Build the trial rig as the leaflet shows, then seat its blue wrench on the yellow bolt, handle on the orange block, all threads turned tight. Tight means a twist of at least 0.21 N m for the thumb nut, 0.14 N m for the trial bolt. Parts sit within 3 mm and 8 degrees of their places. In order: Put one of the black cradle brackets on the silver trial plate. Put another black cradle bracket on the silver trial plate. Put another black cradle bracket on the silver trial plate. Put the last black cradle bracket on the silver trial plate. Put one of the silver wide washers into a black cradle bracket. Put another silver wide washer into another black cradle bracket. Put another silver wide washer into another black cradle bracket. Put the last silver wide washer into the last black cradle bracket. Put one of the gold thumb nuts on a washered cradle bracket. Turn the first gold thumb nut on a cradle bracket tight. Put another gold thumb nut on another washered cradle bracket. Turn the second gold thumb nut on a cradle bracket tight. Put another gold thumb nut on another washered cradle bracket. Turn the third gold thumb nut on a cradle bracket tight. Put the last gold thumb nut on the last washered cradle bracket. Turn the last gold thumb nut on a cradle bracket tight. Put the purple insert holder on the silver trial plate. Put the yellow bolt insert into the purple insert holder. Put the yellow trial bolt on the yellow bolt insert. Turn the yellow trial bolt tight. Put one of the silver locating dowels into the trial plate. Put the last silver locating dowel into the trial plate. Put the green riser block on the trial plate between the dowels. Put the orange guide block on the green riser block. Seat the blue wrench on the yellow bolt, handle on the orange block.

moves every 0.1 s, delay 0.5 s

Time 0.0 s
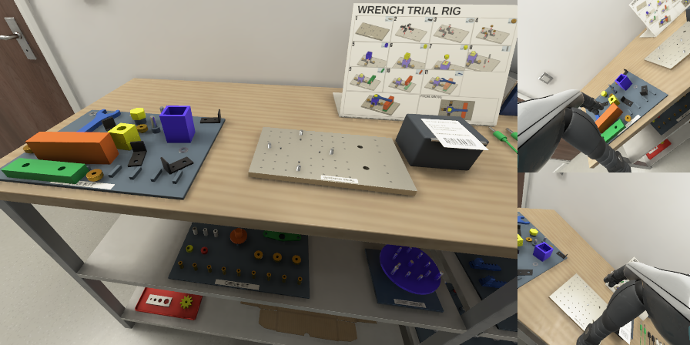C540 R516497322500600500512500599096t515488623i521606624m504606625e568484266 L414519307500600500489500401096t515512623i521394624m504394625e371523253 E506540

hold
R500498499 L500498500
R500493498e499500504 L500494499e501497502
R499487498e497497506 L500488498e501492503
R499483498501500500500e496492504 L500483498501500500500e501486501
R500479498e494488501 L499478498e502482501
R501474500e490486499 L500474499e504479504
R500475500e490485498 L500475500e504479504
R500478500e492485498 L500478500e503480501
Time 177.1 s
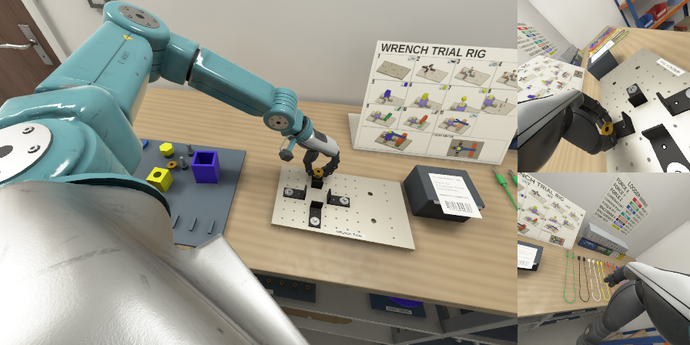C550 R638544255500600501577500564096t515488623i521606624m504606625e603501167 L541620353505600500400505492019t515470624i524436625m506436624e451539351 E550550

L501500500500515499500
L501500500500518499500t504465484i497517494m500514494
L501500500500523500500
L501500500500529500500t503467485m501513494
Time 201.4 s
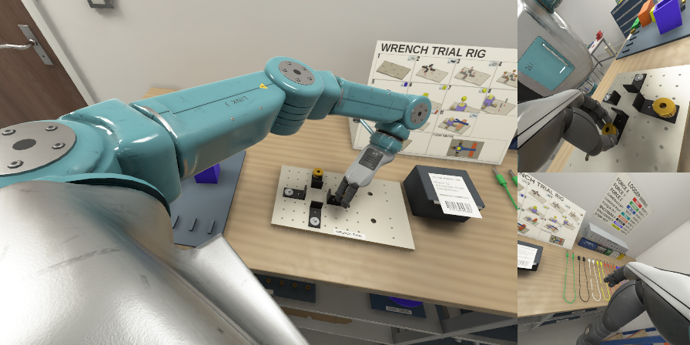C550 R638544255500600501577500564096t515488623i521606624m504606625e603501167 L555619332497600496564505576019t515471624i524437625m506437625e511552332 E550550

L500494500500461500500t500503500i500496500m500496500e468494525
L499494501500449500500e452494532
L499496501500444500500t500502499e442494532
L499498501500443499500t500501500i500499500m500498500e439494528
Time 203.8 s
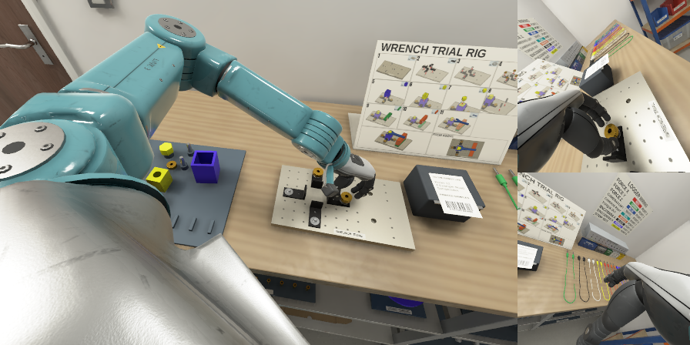C550 R638543255500600501577500564096t515488623i521606624m504606625e603501167 L554616331504600501408504462031t516476624i524430625m506430625e468547351 E550550

L499507498501454502500e543499480
L500505499501467501500e533489485
L500503499500482501500e518491492
hold
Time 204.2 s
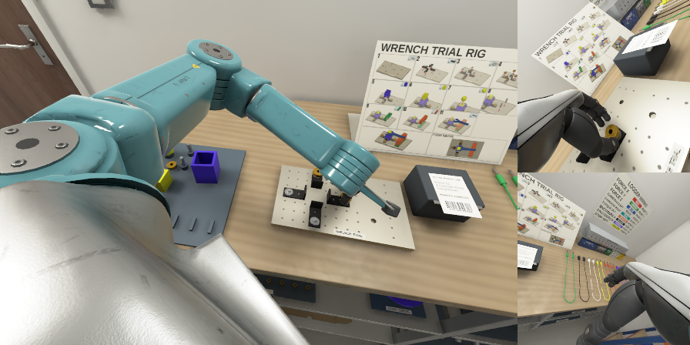C550 R638544255500600501577500564096t515488623i521606624m504606625e603501167 L555616332503600504465505407031t516476624i524430625m506430625e488554346 E550550

hold
L500500500500500500500
hold
Lt500498500i500501500m500502500
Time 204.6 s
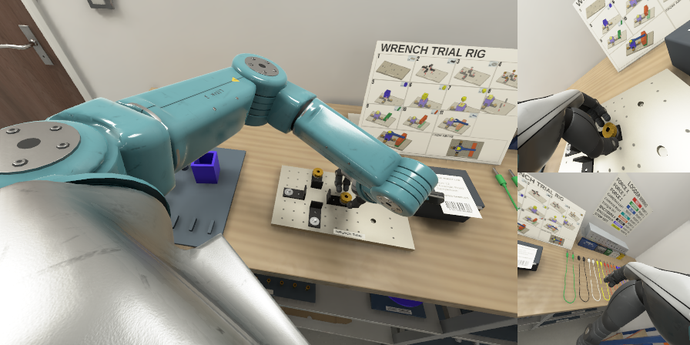C550 R638544255500600501577500564096t515488623i521606624m504606625e603501168 L554619332500600505523505403031t516476624i524430625m506430625e501552340 E550550

L501500500500502500500t500496500i500504500m500504500
L501500500500503500500
L500500501500503500500t499497500i500504500m500504500
L500500500500504500500t499497500i500504500m500501500
L500500500500504500500t499502500i500504500m500499500
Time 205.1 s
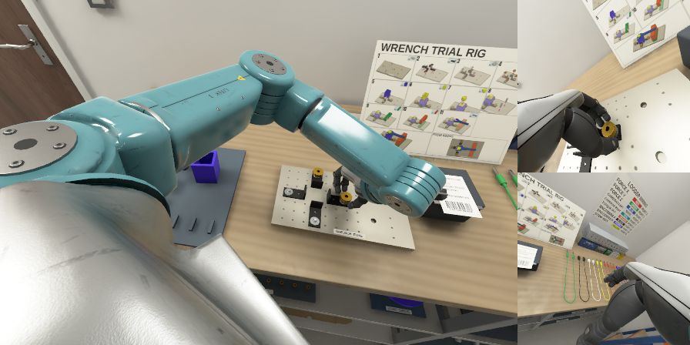C550 R638543255500600501577500564096t515488623i521606624m504606625e603501167 L554619331499600505526505403031t516476624i524430625m506431625e501552340 E550550

L500500500500505500500t500501500i500499500m501500500
L500500500500513500500t501491498i499503499m500505499
L500500500500524500500t501482495i499507497m500509497
L500500500500539500500t500489497i499505498m500505498e475484515
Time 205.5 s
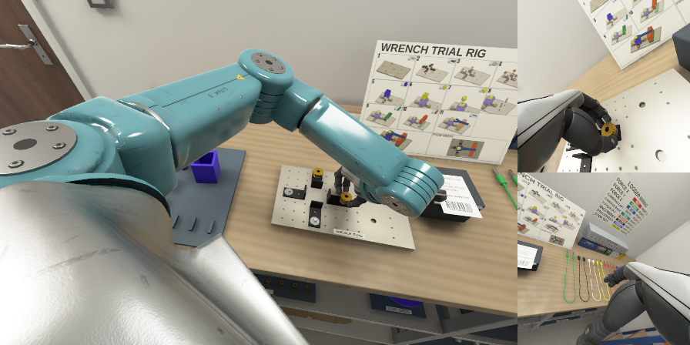C550 R638543255500600501577500564096t515488623i521606624m504606625e603501167 L555619332499600505521505402023t515473624i524434625m506434625e501552340 E550550

L500500501500551500500t500488497i499506499m500505498
L500500501499556500500t500485496i499506499m500507498
L500500501499557500500t501482495i499508498m500508497e449484517
L500500501500557499500t501480493i499509497m499509496e453482512
